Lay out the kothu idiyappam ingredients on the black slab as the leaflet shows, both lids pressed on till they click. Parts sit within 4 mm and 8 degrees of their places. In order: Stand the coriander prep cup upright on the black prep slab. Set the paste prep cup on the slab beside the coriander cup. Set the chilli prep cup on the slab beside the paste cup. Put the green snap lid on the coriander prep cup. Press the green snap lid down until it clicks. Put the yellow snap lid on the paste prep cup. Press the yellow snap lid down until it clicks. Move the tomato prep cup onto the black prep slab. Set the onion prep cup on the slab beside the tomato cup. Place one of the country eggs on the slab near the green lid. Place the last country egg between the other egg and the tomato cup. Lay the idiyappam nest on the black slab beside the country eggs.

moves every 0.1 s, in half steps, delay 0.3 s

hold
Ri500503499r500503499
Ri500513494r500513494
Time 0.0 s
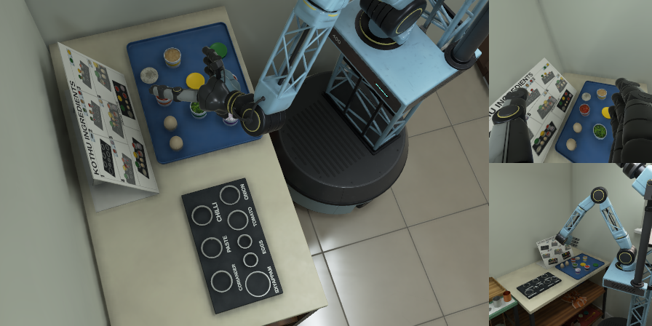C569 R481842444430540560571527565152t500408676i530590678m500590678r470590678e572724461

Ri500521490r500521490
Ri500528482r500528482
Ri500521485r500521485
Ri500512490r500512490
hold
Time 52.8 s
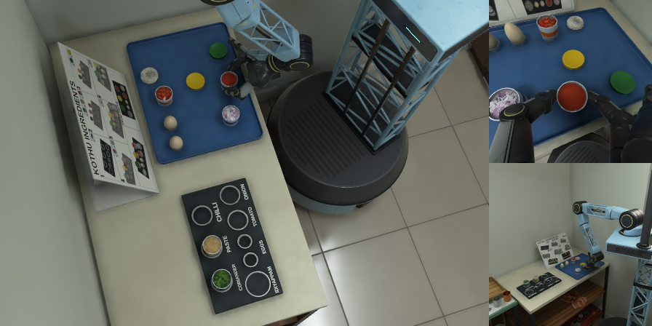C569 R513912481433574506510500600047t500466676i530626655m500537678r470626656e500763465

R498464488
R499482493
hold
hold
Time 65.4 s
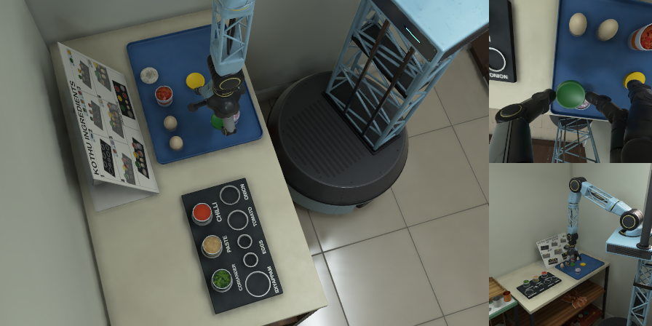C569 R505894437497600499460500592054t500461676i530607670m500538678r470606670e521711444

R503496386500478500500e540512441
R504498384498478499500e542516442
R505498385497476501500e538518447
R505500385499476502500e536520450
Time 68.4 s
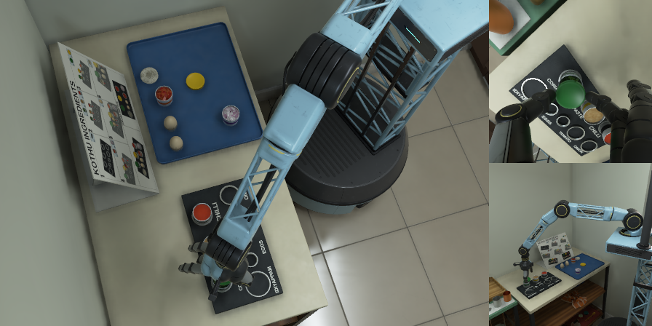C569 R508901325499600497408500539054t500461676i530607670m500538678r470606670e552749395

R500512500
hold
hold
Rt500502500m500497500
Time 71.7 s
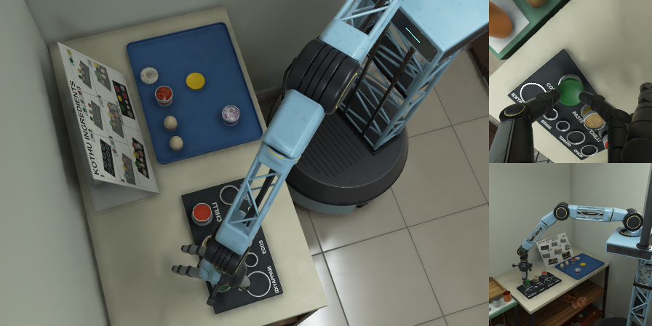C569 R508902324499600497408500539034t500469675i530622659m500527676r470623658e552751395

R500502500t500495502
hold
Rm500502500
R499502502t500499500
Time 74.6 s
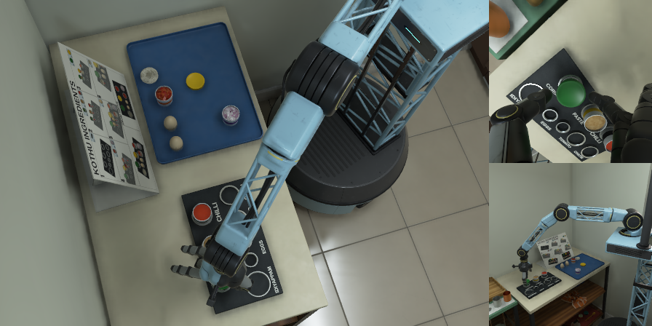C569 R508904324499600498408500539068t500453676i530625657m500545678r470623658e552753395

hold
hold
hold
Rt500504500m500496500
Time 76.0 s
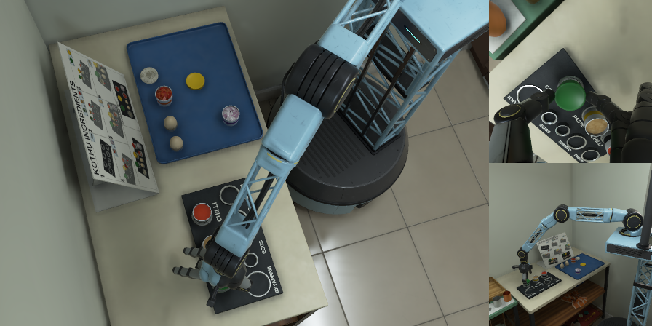C569 R508906324499600498408500539055t500460676i530620662m500538678r470615665e552755395

Ri500498501r500501499
hold
hold
hold
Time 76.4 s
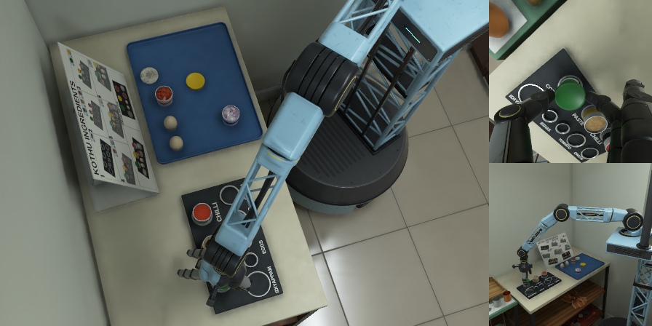C569 R508904324499600497408500539055t500460676i530604672m500538678r470605672e552753395

hold
R499506502
R497512501
R497510501
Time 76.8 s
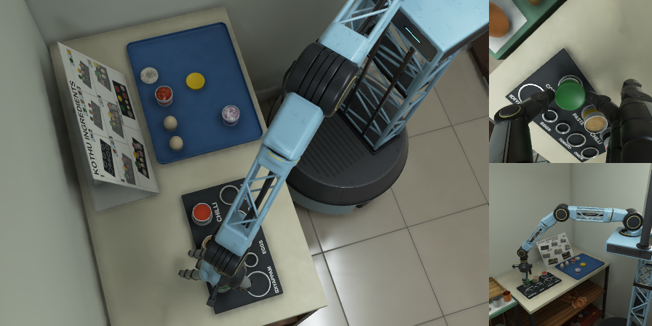C569 R508904324499600498408500539055t500460676i530603674m500538678r470603674e552753395

hold
hold
Rt500494500i500502499m500504500r500502499
Rt500493501m500505501
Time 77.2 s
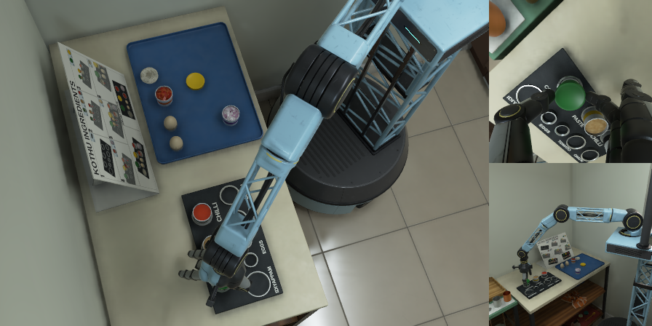C569 R507906324499600498408500539055t500460676i530603674m500538678r470603674e552755395

Rt500493501
Rt500493500m500504500
Rt500496500i500502499m500503500r500502499
hold
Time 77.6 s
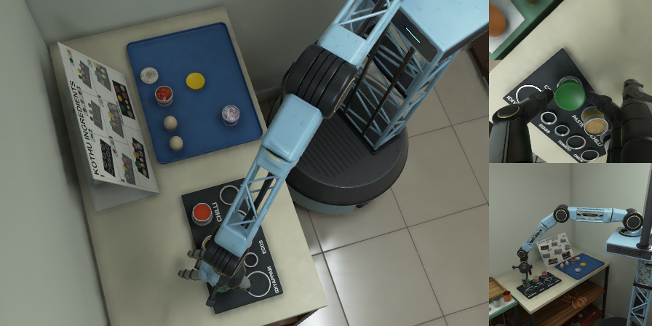C569 R507906324499600498408500539062t500455676i530604673m500541678r470603673e552755395

Rt500500499m500503500
Ri500502499r500502499
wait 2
R500484500i500519485r500519485
R500470506t500500501
R496462535500506500500e487444514
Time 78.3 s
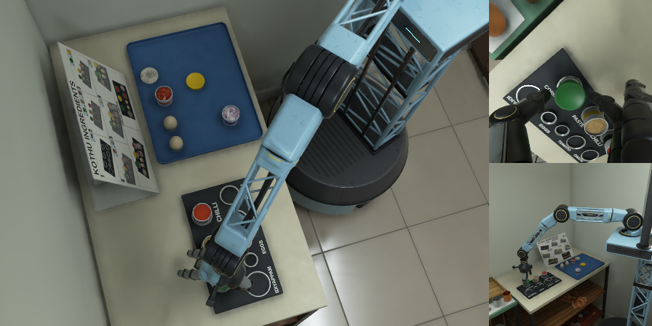C569 R507906324499600498408500539071t500451675i530606672m500545678r470606672e552755395

R492470570500512500500e478430526
R486478594500514500500
R485488607500516500500
R486492609501518498500
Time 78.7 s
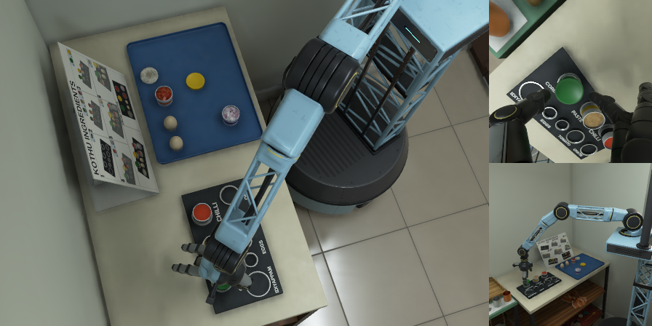C569 R507901327499600498409500540071t500451676i530622659m500546678r470622659e551749396

R486496609501518498500
R485498611503516499500
R485498611503516499500
R484498609500518500500
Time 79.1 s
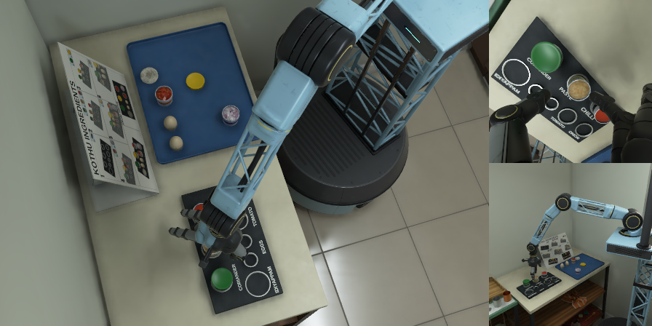C569 R504898348498600497414500551071t500451676i530624657m500546678r470624657e546734403

R485500611500518500500
R486502609501518498500
R486502609503516499500
R484502609502516501500
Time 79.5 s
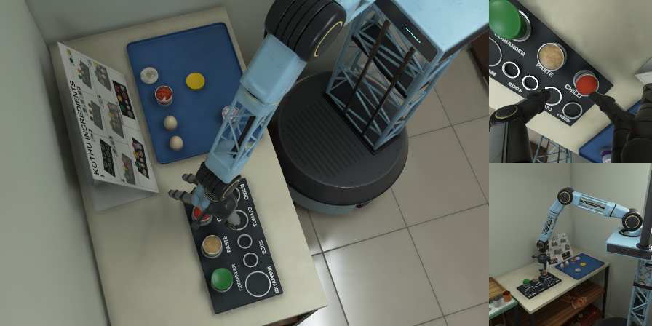C569 R501898371498600497421500561071t500451676i530625657m500546678r470624657e540726411

R486502609500518500500
R488504610501518498500
R486502609501518498500
R484504609500518500500
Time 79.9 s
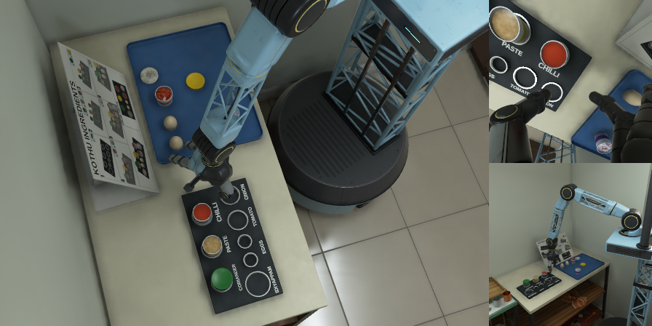C569 R498898394497600498429499571071t500451676i530625657m500546678r470624657e533721421

R486504609500516500500
R486506609500516500500
R486504609500518500500
R486506609500518500500
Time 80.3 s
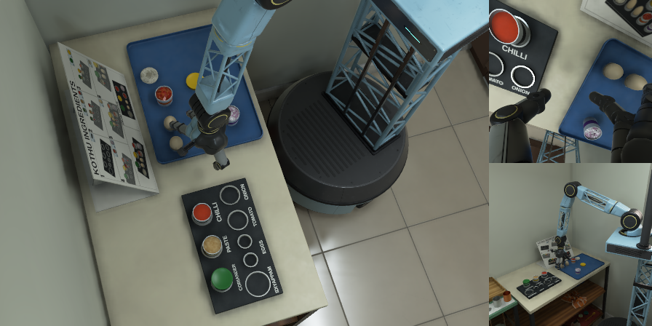C569 R495899417497600498439500579071t500451676i530625657m500546678r470624657e524718434

R485506611500518500500
R485506611502518501500
R486506609502516501500
R487508607500516500500
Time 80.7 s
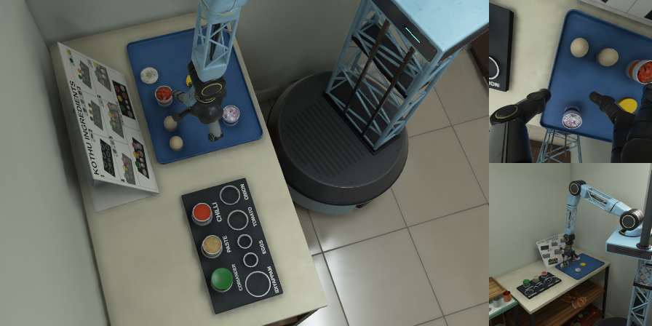C569 R492900440497600498450500586071t500451676i530625657m500546678r470624657e515717450

R486508609500518500500
R488510606500516500500
R489510593500514500500
R492510570500512500500
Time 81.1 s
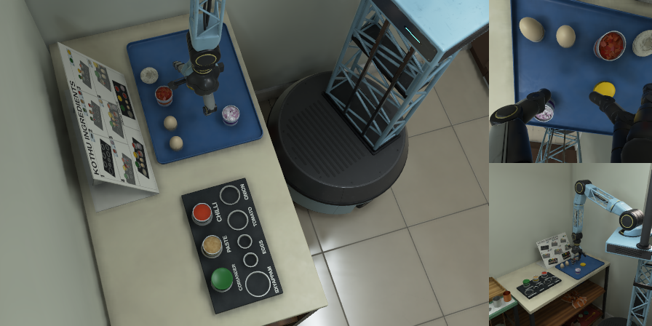C569 R489901463496600499461500592071t500451676i530625657m500546678r470624657e508718468

R494510545500508500500
R498506521
R499502506
hold
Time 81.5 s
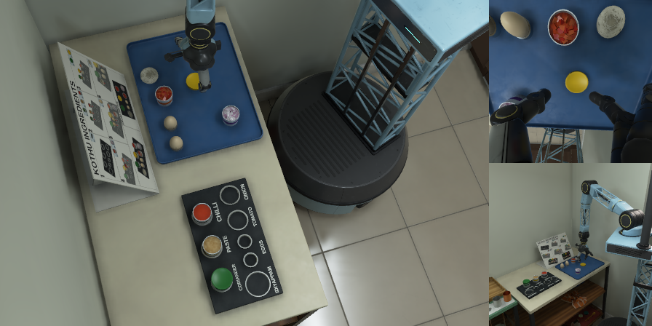C569 R487903482496600499471500596071t500451676i530625657m500546678r470624657e504720485

hold
hold
R498510499
R494522498
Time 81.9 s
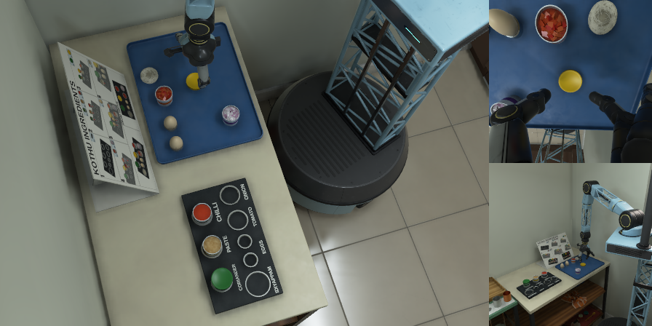C569 R487904485496600499472500596071t500451676i530625657m500546678r470624657e503720488

R490538498
R488548497
R492546499
R494538498
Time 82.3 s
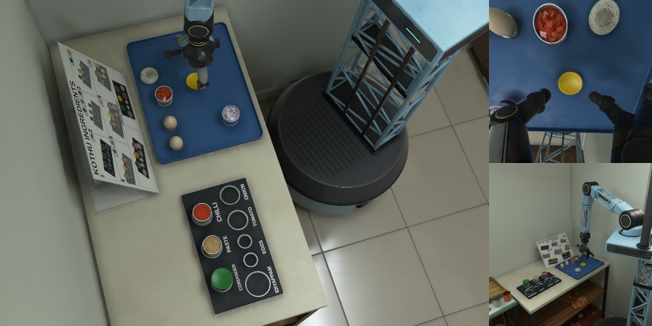C569 R485909485497600499472500596071t500451676i530625657m500546678r470624657e502725487

R496526498
R500516500
R500508500
hold
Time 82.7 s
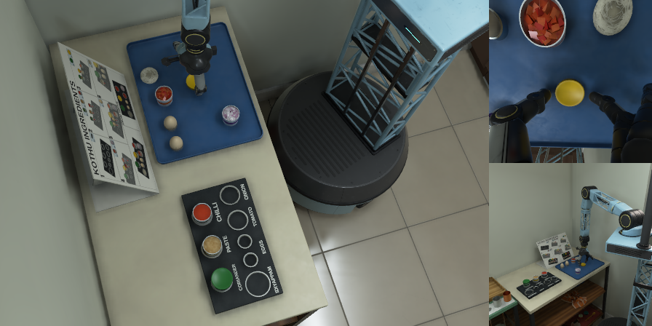C569 R484916484497600499472500596071t500451676i530625657m500546678r470624657e500732487

Rm500501500
hold
Rt500502500m500498500
R500502500t500505500m500495500
R500500500
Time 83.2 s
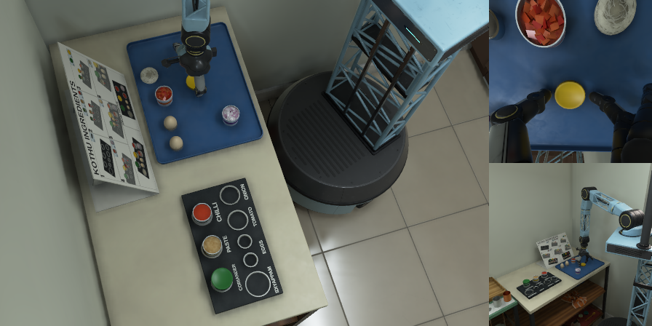C569 R484917484497600499472500596071t500452676i530625657m500546678r470624657e499734486

Rt500505500m500495500
Rt500505500m500495500
Rt500506500m500495500
Rt500501500m500499500
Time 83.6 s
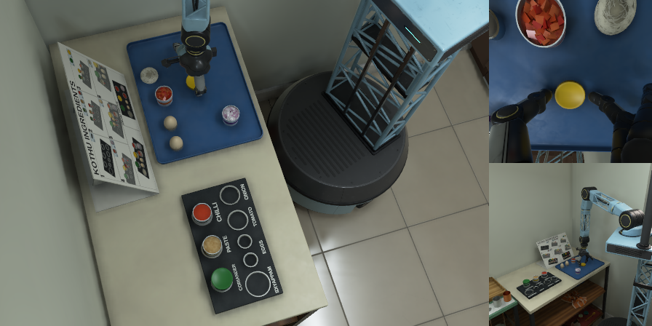C569 R484917484497600499472500596066t500454676i530625657m500543678r470624657e499734487

Rt500504499i500498502m500495499r500498502
Rt500505499i500493506m500493499r500493506
R500500500
R500492500t500505499i500492506r500492506
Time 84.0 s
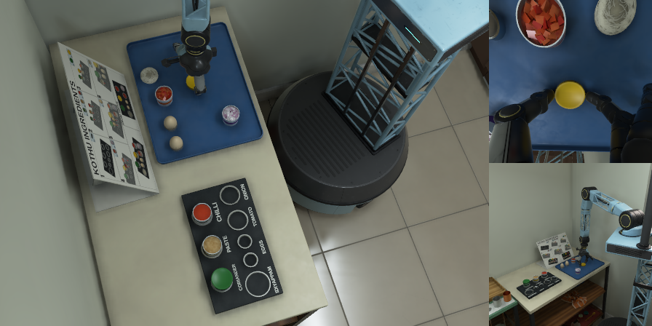C569 R484917484497600499472500596058t500458676i530625657m500539678r470624657e499733487

R502482496i500492506r500492506
R505474478500498500500i500492506r500492506
R507470457500492500500i500492505m500494499r500492505
R509468428501486498500
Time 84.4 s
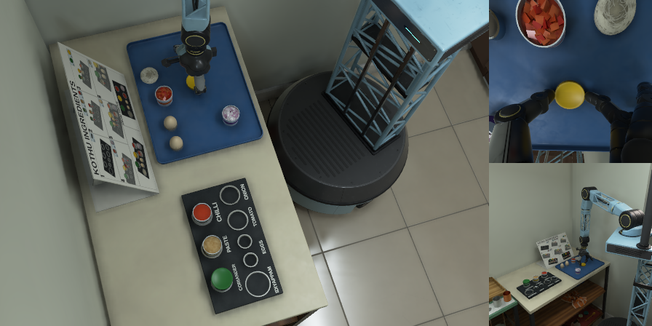C569 R484917484497600499472500596055t500459676i530618663m500537678r470618663e499733487

R511468407501482498500
R514468395500480500500i500497502r500497502
R515470393500480500500
R517474394500480500500
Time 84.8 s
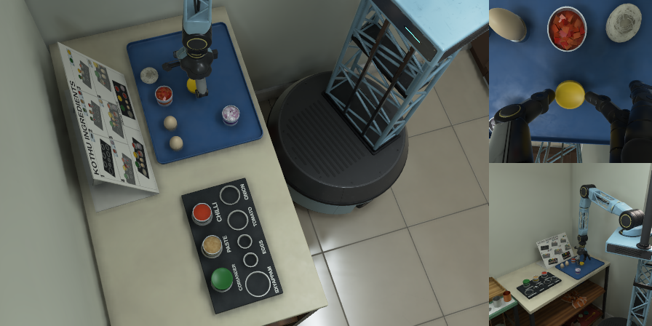C569 R486910473497600499465500594054t500459676i530608669m500537678r470608669e503726475

R515476393500480500500
R516476391500480500500e537484422
R514476391501478498500e538486425
R513478393500478500500e539490429
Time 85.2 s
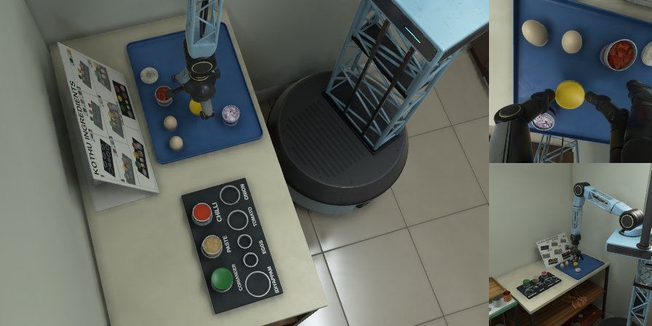C569 R488905454497600498454500589054t500459676i530606671m500537678r470606671e509722461

R514480391500480500500
R516482391500480500500
R514482391500478500500
R516484391500478500500
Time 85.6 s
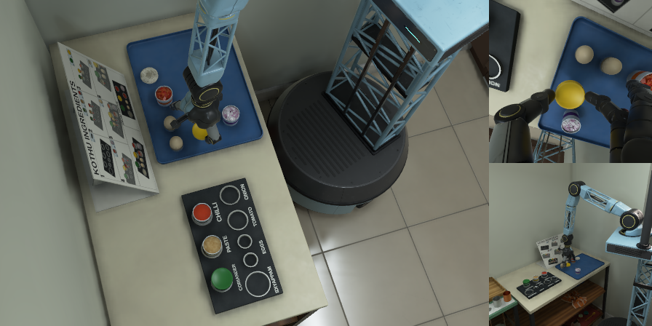C569 R491900431497600498441500580054t500459676i530605671m500537678r470605671e517718445

R516484391500480500500
R516486391500480500500
R514488391498478499500
R514490391497478501500e529516458
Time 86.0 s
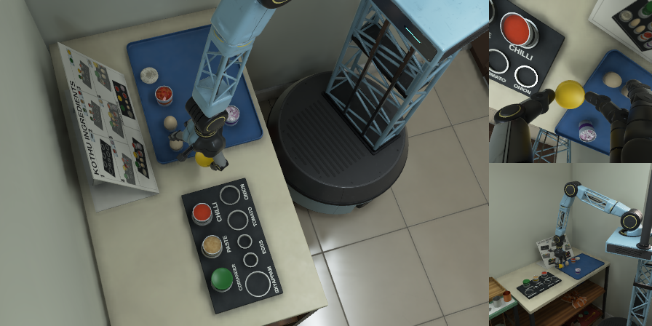C569 R494896408498600498429500570054t500459676i530605671m500537678r470605671e526718431

R514492391499480502500e528518460
R516496390499480502500e530526456
R516500390500480500500e529532456
R513510397498480499500e524542458
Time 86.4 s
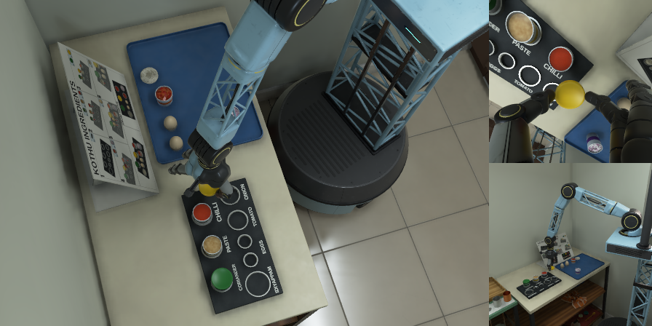C569 R497894385498600497419500559054t500459676i530605671m500537678r470605671e534720420

R511518407497482501500e521546461
R509526437497488501500e510546472
R506526466499494502500e503536484
R501518487e498520495
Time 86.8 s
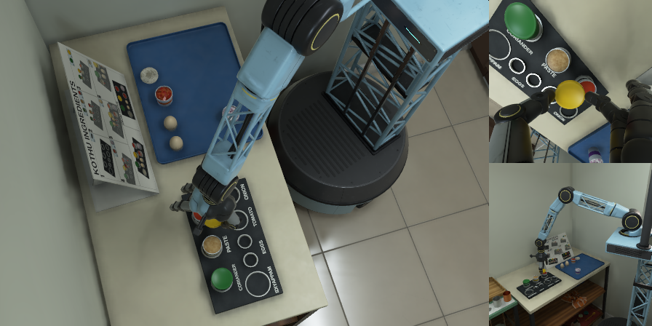C569 R501894362499600497411500546054t500459676i530605671m500537678r470605671e540726411

Re500504500
R499500502498500499500
hold
R499498502
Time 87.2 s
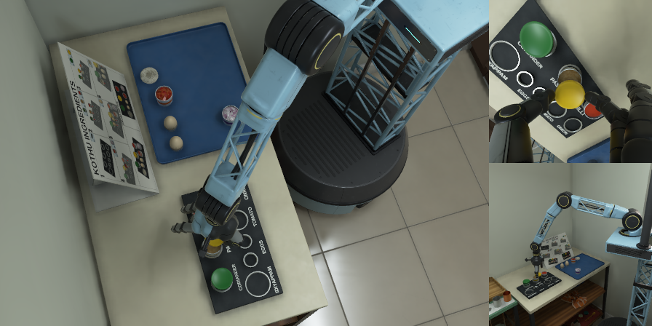C569 R502899353498600497409500540054t500459676i530605671m500537678r470605671e541734407

hold
hold
hold
hold
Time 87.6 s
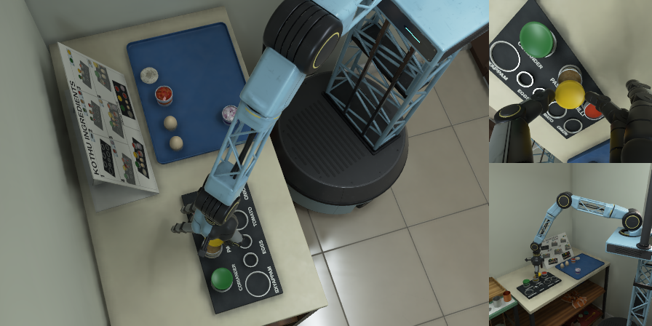C569 R502899353499600497409500540054t500459676i530605671m500537678r470605671e541734407

R495504487
R489510474
R491520475
R494524484
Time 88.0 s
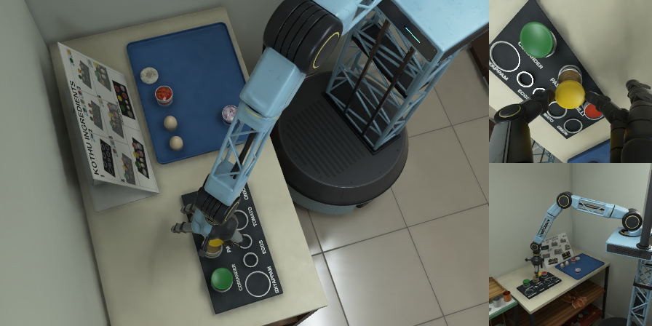C569 R502899353499600497409500540054t500459676i530605671m500537678r470605671e541734407

R498524495
R499518497
R500512500
hold
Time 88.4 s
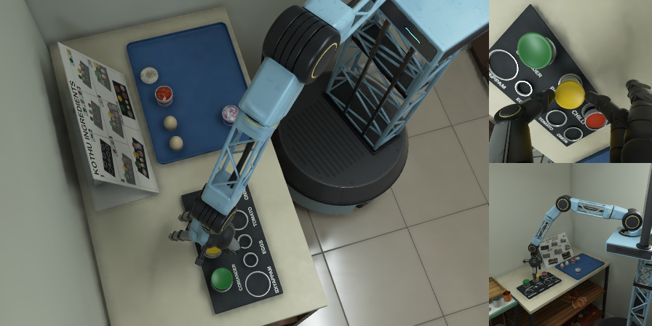C569 R500903348499600497409500540054t500459676i530605671m500537678r470605671e541740406

hold
R500502500t500502500m500497500
R500502500t500499500m500499500
Rm500501500
Rt500499500
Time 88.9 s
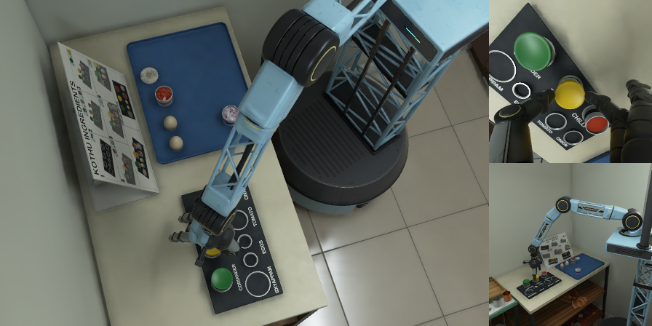C569 R500905348499600497409500540054t500459676i530605671m500537678r470605671e541742405

Rt500499500m500501500
Rt500498500m500501500
Rt500495500m500505500
hold
Rt500497500i500504497r500505497
Rt500499500i500512492r500512492
R500496500i500515490r500515490
R500490500i500513491r500513490
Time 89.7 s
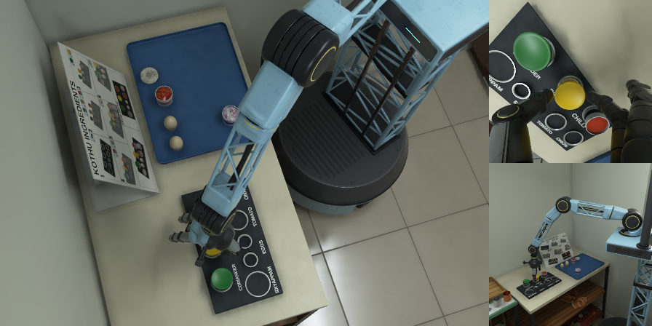C569 R500905348499600497409500540064t500455676i530605671m500542678r470605671e541742405

R500484500i500508493r500509493
R500482500i500504496
R500486500i500503497r500503497
hold
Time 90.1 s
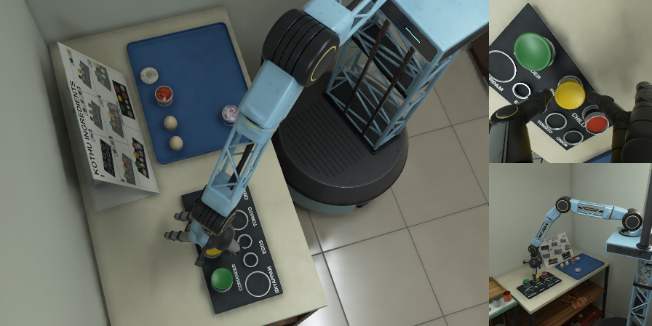C569 R500904348499600497409500540066t500454676i530620661m500543678r470619662e541742405

Rr500501499
hold
Ri500505496
Rt500503500i500504496m500497500
